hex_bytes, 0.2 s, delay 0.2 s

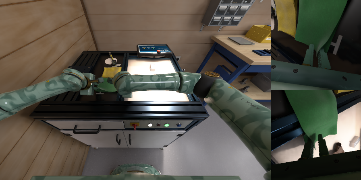R -33 406 370, 4 80 60, 6 -61 79, 14. L -241 409 387, 4 80 60, -6 60 -80, 13. Base. Head 0 49. Camera 1328, 0 75 66, 100 0 0

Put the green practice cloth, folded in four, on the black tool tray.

8068267FC800800800D247FB7ED7FA800800800D1D800800800800800
